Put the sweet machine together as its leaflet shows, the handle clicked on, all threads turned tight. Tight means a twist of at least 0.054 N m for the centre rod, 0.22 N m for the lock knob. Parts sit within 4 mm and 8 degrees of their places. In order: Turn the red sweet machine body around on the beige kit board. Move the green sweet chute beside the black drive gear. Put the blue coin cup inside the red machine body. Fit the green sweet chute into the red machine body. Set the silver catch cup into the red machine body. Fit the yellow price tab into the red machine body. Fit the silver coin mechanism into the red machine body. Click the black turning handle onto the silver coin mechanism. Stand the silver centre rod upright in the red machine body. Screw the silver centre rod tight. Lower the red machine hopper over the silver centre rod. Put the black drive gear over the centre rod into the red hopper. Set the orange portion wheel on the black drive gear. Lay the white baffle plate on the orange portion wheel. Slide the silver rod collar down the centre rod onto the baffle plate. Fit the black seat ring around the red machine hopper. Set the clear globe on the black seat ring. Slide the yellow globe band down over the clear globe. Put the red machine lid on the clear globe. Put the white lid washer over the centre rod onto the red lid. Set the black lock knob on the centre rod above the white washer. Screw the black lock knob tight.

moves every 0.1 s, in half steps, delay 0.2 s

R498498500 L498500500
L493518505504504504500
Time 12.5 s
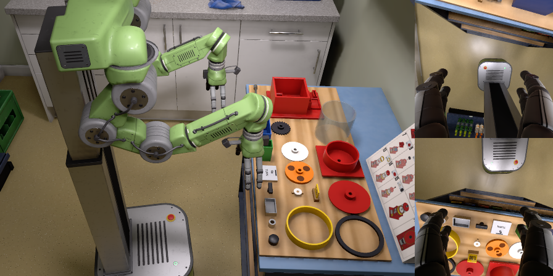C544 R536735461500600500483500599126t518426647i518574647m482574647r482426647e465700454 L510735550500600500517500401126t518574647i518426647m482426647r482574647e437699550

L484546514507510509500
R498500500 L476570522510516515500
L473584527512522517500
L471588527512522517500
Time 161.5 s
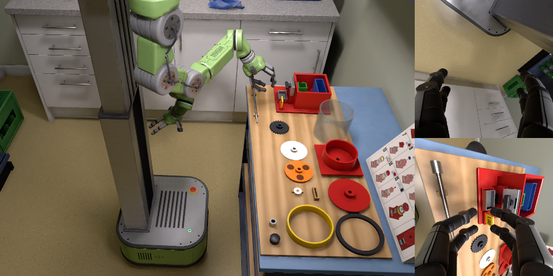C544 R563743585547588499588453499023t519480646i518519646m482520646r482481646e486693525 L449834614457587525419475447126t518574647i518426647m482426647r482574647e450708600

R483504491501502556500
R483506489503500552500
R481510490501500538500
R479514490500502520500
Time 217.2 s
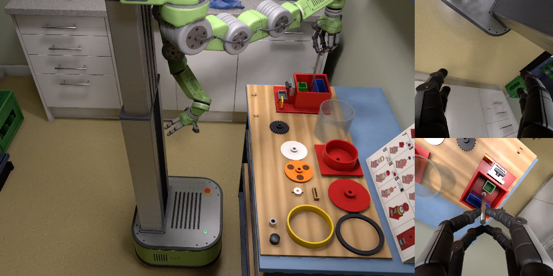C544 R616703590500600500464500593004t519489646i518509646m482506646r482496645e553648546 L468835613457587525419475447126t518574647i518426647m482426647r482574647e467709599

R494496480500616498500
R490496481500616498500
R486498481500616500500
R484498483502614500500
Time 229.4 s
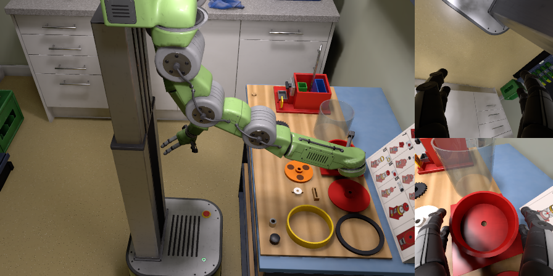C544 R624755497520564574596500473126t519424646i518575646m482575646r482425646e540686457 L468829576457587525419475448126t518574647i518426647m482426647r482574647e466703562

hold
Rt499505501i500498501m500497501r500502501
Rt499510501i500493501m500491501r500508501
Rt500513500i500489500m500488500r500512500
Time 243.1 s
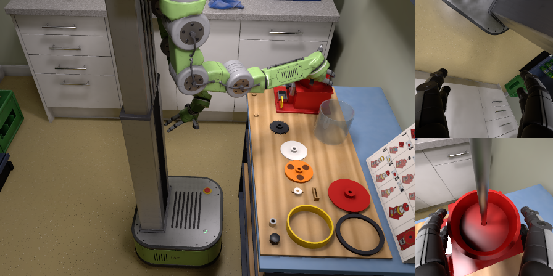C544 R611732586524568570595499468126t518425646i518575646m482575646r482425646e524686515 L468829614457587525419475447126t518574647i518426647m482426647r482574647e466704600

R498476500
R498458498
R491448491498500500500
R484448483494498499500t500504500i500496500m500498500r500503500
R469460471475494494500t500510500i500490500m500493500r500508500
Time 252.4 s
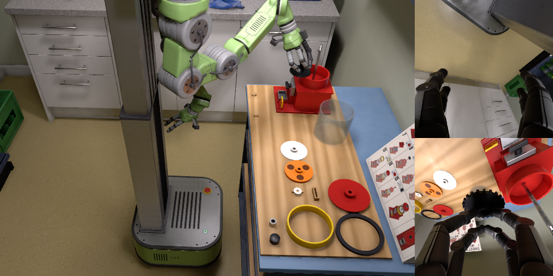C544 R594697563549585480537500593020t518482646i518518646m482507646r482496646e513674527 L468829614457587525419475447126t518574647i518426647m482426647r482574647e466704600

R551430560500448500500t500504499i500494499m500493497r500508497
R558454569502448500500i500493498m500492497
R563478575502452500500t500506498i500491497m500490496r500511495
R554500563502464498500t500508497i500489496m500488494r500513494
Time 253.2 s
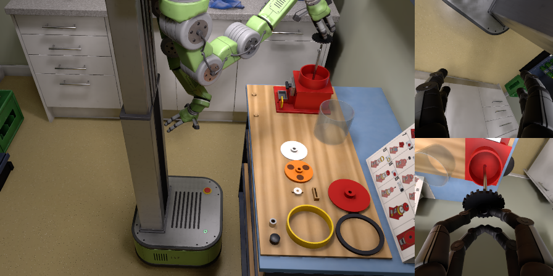C544 R615682589551585511478500598021t518482646i518519646m482507646r482496647e530663537 L469829614457587525419475447126t518574647i518426647m482426647r482574647e466704600

R496508496t500505498i500492497m500491496r500509495
R498506496t500504499i500494498m500493497r500508497
R498506498
hold
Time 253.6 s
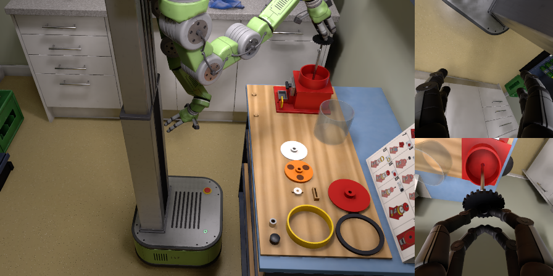C544 R615684589552585512478500598021t518482646i518519646m482507646r482496647e529664537 L468829614457587525419475447126t518574647i518426647m482426647r482574647e466704600

R498502498
hold
hold
hold
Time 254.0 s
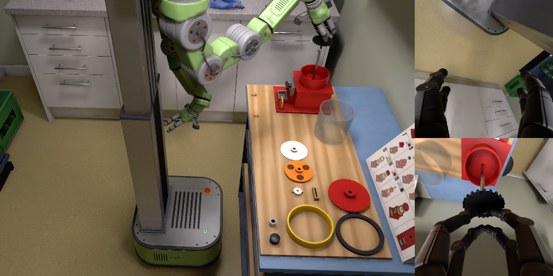C544 R615685589552585512478500598021t518482646i518519646m482507647r482496647e529665536 L468829614457587525419475447126t518574647i518426647m482426647r482574647e466704600

hold
hold
R496498496
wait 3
R498508496 Le514494499
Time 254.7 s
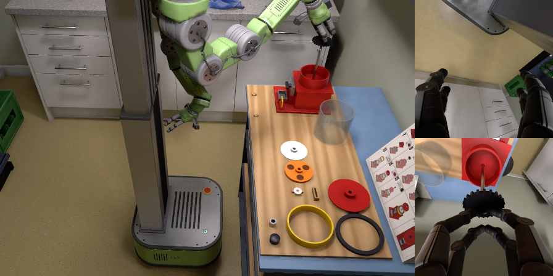C544 R615685589552585512478500598021t518482646i518519646m482507647r482496647e529665536 L468829614457587525419475447126t518574647i518426647m482426647r482574647e466704600

R497520494
R497532494
R498540496
R498548498
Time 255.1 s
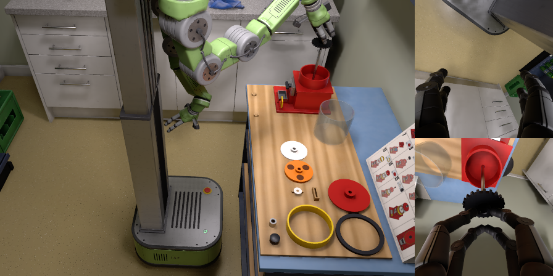C544 R615690588552585512478500598021t518482646i518519646m482507647r482496647e528667535 L468829614457587525419475447126t518574647i518426647m482426647r482574647e468703600

R498562498
R498570496
R498570498
R498570498
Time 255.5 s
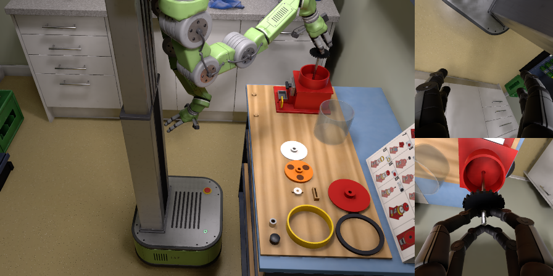C544 R615702588552585512478500598021t518482646i518519646m482507647r482496647e526673534 L468829614457587525419475447126t518574647i518426647m482426647r482574647e468703600

R496568498
R496570496
R498568496
R498564498
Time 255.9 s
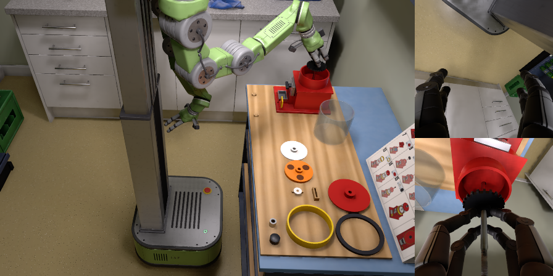C544 R615717588552585512478500598021t518482646i518519646m482507647r482496647e524679532 L468829614457587525419475447126t518574647i518426647m482426647r482574647e468703600

R498556498
R498542498
R498526498
hold
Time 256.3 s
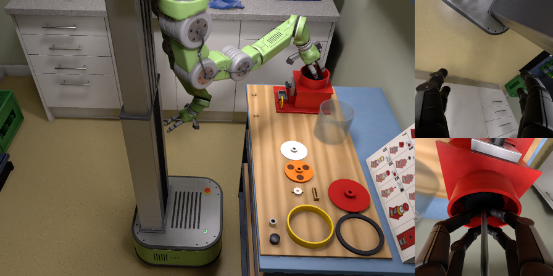C544 R615729588552585512478500598021t518482646i518519646m482507647r482496647e523683531 L468829614457587525419475447126t518574647i518426647m482426647r482574647e468703600

hold
R498498496
hold
hold
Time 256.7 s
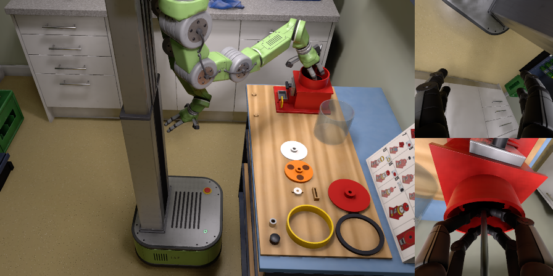C544 R615731588552585512478500598021t518482646i518519646m482507647r482496647e523683531 L468829614457587525419475447126t518574647i518426647m482426647r482574647e468703600

hold
Rt500502499i500497499m500496498r500504498
Rt500501500i500499500m500499500r500501500
Rt500499500i500501500m500501500r500499500
Rt500498500i500502500m500502500r500498500
Rt500497500i500502500m500502500r500498500
Rt500495500i500505500m500506500r500494500
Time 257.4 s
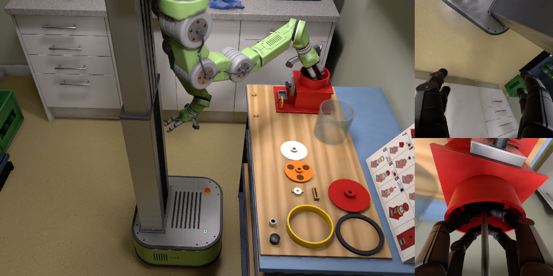C544 R615731588552585512478500598024t518480647i518520647m482509647r482494648e523683531 L468829614457587525419475447126t518574647i518426647m482426647r482574647e468703600

Rt500491500i500510500m500516500r500483500
Rm500516500r500481499
R498500498i500505500
Rt500496500i500504500
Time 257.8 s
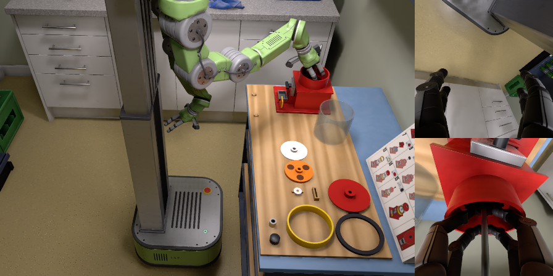C544 R615731588552585512478500598035t518474647i518525646m482518647r482485647e523683531 L468829614457587525419475447126t518574647i518426647m482426647r482574647e468703600

Rt500496500i500504500
Rt501495500i500505500
hold
Rt500499501i500502501
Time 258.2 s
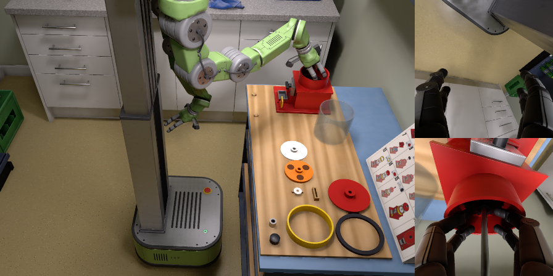C544 R615730588552585512478500598039t519472646i518526646m482526647r482474646e523683531 L468829614457587525419475447126t518574647i518426647m482426647r482574647e468703600

Rt500503500i500497500m500495499r500505499
Rt500508498i500489497m500487496r500512496
R492492497t500513497i500482495m500482494r500518495
R479472494t500499501i500503501m500504501r500496501
R461456487r500490503
R442454475
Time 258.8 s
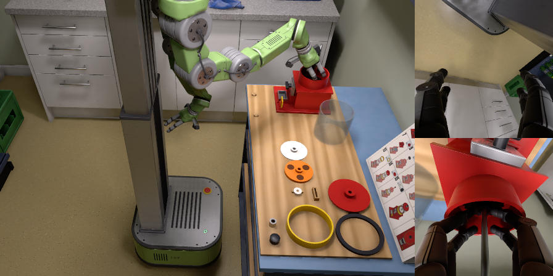C544 R614729588552585512478500598018t519481644i518515643m482513643r482486643e522683531 L468829614457587525419475447126t518574647i518426647m482426647r482574647e468703600

R437468451500504500500m500506501
R447490422498514502500
R463512399498522502500
R474520390498526502500
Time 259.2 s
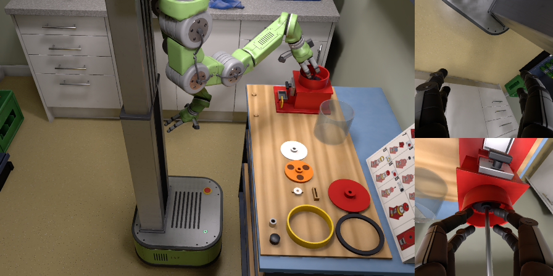C544 R602722578552585510482500598036t518474647i518526647m482526647r482474646e512686523 L468829614457587525419475447126t518574647i518426647m482426647r482574647e468703600

R480524389498526502500
R480524389498526500500
R478524390498526500500
R478524390498526500500
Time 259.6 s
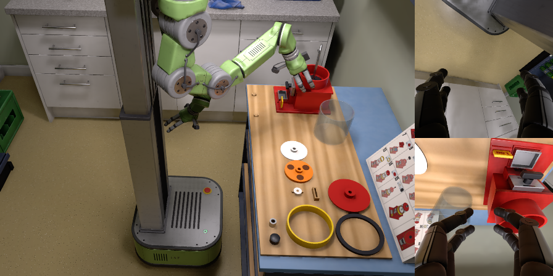C544 R598726558552585501497500600036t518474647i518526647m482526647r482474646e503690512 L468829614457587525419475447126t518574647i518426647m482426647r482574647e468703600

R478524391498526498500
R478524391498526498500
R478524391500526498500
R478524391500526498500
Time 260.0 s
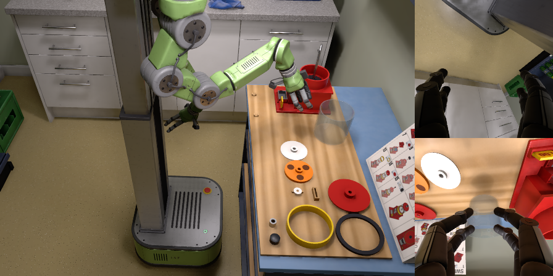C544 R593731535552585491516501599036t518474647i518526647m482526647r482474646e493693503 L468829614457587525419475447126t518574647i518426647m482426647r482574647e468703600

R478524391498526496500
R478524391496526496500
R478524391498524496500
R480524391497524494500
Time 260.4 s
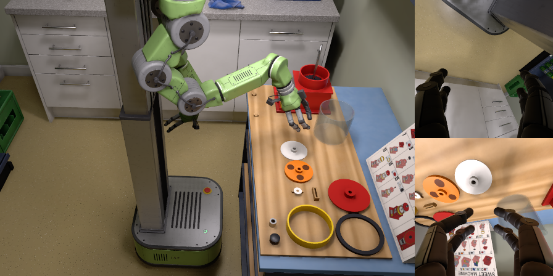C544 R588737508551584480536501593036t518474647i518526647m482526647r482474646e484694499 L468829614457587525419475447126t518574647i518426647m482426647r482574647e468703600

R483526403497522494500
R489528425498514496500
R496524452498508498500
R500516478
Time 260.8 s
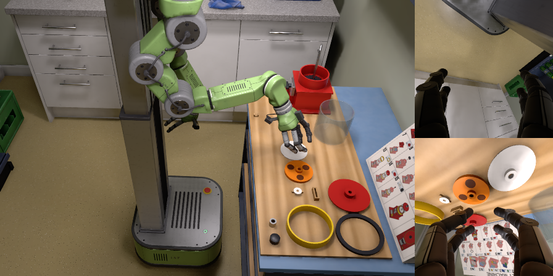C544 R585742488550582472549500587036t518474647i518526647m482526647r482474646e477695499 L468829614457587525419475447126t518574647i518426647m482426647r482574647e468703600

R501512494
R502510500
R502506500
R502504500
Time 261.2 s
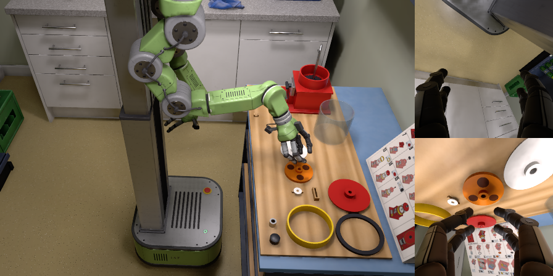C544 R585745485550582471550500586036t518474647i518526647m482526647r482474646e477696499 L468829614457587525419475447126t518574647i518426647m482426647r482574647e468703600

R502504500
hold
hold
R500502500
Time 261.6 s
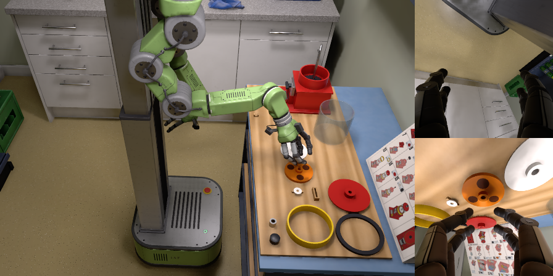C544 R586746485550582471550500586036t518474647i518526647m482526647r482474646e478696499 L468829614457587525419475447126t518574647i518426647m482426647r482574647e468703600

hold
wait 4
R502500502
hold
hold
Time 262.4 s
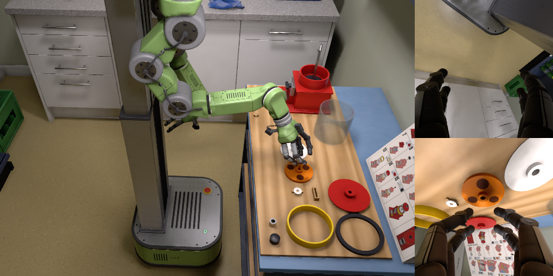C544 R586747485550582471550500586036t518474647i518526647m482526647r482474646e478696499 L468829614457587525419475447126t518574647i518426647m482426647r482574647e468703600

hold
R504518498
R505536493
R509544491500500502500
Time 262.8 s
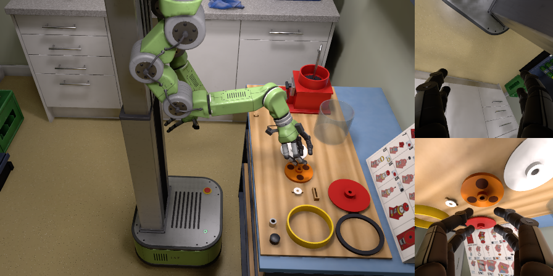C544 R586747485550582471550500586036t518474647i518526647m482526647r482474646e478697499 L468829614457587525419475447126t518574647i518426647m482426647r482574647e468703600

R511540493
R510534495
R506526495
hold
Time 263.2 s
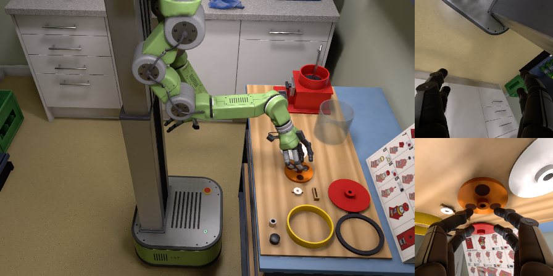C544 R588757484549582471550501586036t518474647i518526647m482526647r482474646e481699499 L468829614457587525419475447126t518574647i518426647m482426647r482574647e468703600

R500504500
Ri500501500
Rt500506500i500495500m500495500r500505500
hold
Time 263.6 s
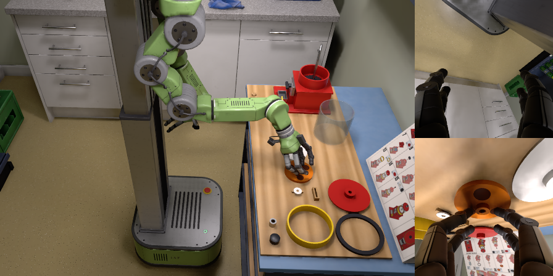C544 R589758483549582471550500586036t518474647i518526646m482526647r482474646e482699499 L468829614457587525419475447126t518574647i518426647m482426647r482574647e468703600

Rm500495500
Rt500506500i500495500m500495500r500505500
Rt500506500i500496500m500495500r500505500
Rt500501499i500496500m500495500
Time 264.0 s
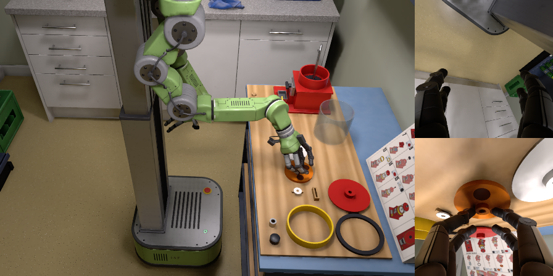C544 R589758483549582471550500586026t518479647i518521646m482521647r482479646e482699499 L468829614457587525419475447126t518574647i518426647m482426647r482574647e468703600

Ri500496500m500495500r500505500
Ri500495500m500495500r500505500
Rm500495500
Ri500499500m500495500r500505500
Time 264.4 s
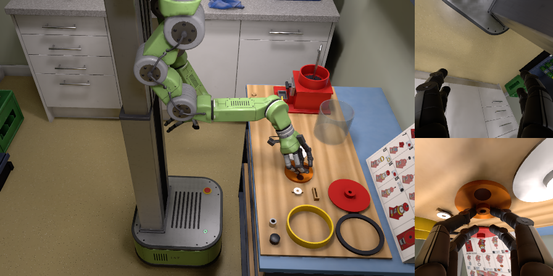C544 R589758483549582471550500586023t518479647i518518646m482516647r482484646e482699499 L468829614457587525419475447126t518574647i518426647m482426647r482574647e468703600

Rt500501500i500501500m500495500r500505500
Rm500495500r500505500
Rm500494500r500505500
Rm500494500r500505500
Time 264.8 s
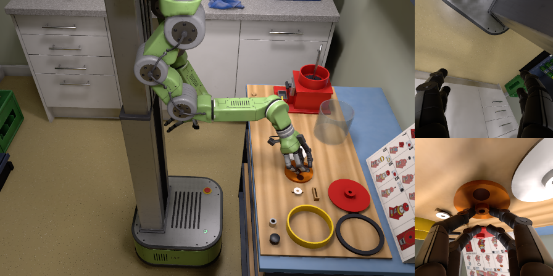C544 R589758483549582471550500586022t518479647i518517646m482510647r482489647e482699499 L468829614457587525419475447126t518574647i518426647m482426647r482574647e468703600

Rr500505500
Rt500505499i500494499m500494497r500505498
Rt500509497i500488496m500489493r500511494
Rt500513496i500483494m500484491r500515491
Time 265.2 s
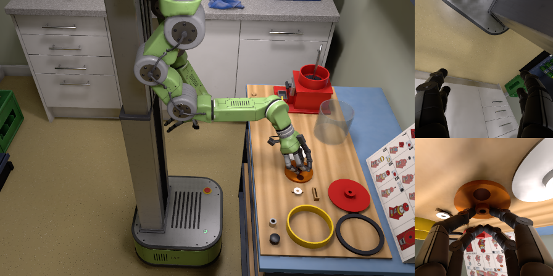C544 R589758483549582471550500586019t518480646i518516646m482505646r482494646e482699499 L468829614457587525419475447126t518574647i518426647m482426647r482574647e468703600

hold
Rt500512496r500515493
R498502500i500484494r500515493
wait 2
R498494500
R498482500
R500458502t500510497i500486495m500487494r500512494
R503436508t500506498i500491497m500492497r500507497
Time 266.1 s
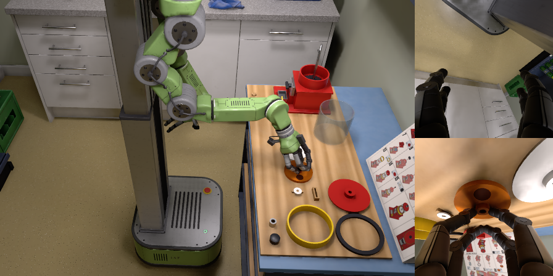C544 R589757483549582471550501586019t518481646i518516646m482505646r482494646e481699499 L468829614457587525419475447126t518574647i518426647m482426647r482574647e468703600

R506422528i500492497m500493497
R512416547500502500500t500507498i500490497m500491496r500509497
R518414563t500508497i500488496m500489495r500510495
R520416570t500510497i500487495m500487494r500512494
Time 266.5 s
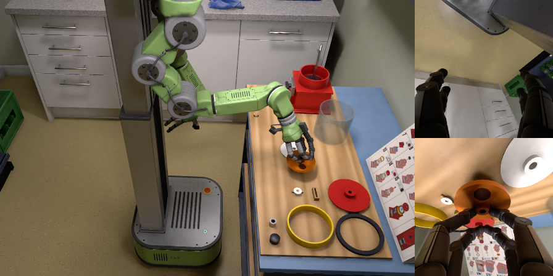C544 R590742489549582471551500586020t518481647i518516646m482505646r482494646e483696499 L468829614457587525419475447126t518574647i518426647m482426647r482574647e468703600

R523418574t500511496i500485494m500486493r500514493
R521418574t500512495i500484493m500484492r500515492
R521416574i500483493
R519416575
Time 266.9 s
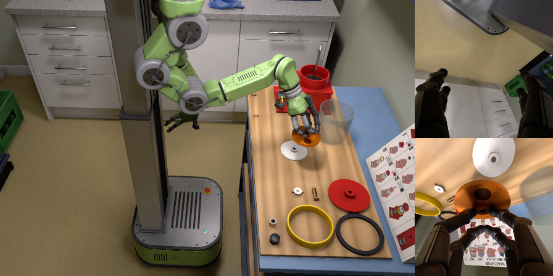C544 R594722506549582470551501586019t518481646i518516646m482505646r482494646e491691501 L468829614457587525419475447126t518574647i518426647m482426647r482574647e468703600

R519418573502502500500
R519418573
R521418574e560464541
R521420574500500500500
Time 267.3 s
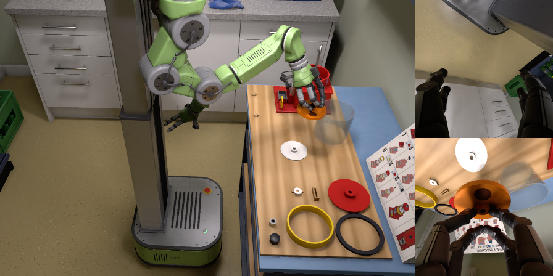C544 R598707519549582470552500585019t518481646i518516646m482505646r482494646e503684508 L468829614457587525419475447126t518574647i518426647m482426647r482574647e468703600

R521424578
R519428583
R522434584
R522440588
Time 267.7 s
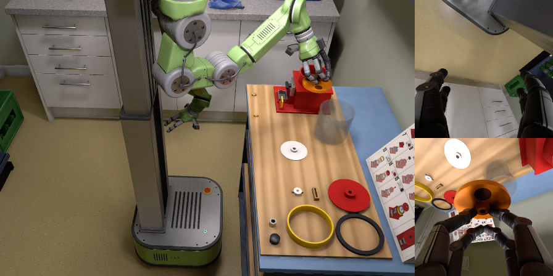C544 R603689539549582470552500585019t518481646i518516646m482505646r482494646e514675518 L468829614457587525419475447126t518574647i518426647m482426647r482574647e468703600

R522450594500500500500
R525460600
R527472602
R527484604502500498500
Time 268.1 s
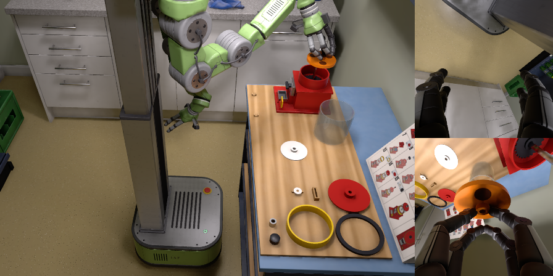C544 R608680556548582469553501585019t518481646i518516646m482505646r482494646e524663531 L468829614457587525419475447126t518574647i518426647m482426647r482574647e468703600

R525494604
R525500600
R519508583502500500500
R513514559
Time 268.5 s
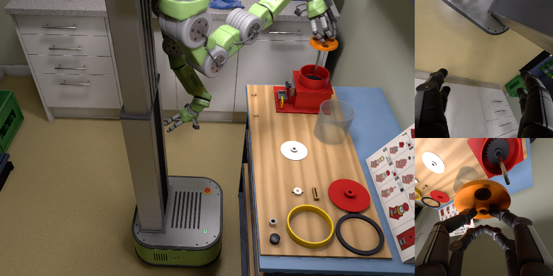C544 R613679578548582468553501585019t518481646i518516646m482505646r482494646e532651546 L468829614457587525419475447126t518574647i518426647m482426647r482574647e468703600

R506516528
R501514506
R498510496
R498506496
